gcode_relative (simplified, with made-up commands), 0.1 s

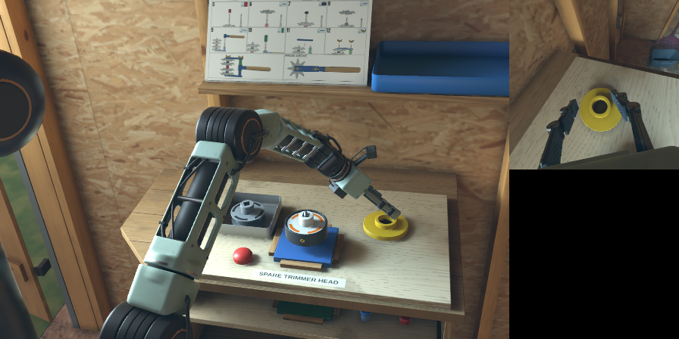R 780 -93 91, 53 -40 -74, -61 -79 0, 75. Camera -363 -487 940, 71 48 -52, 52 -85 -8

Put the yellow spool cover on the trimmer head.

G91 G1 X-1.2 Y-0.7 Z-7.0 A0.0 B0.0 C0.0 S68.3
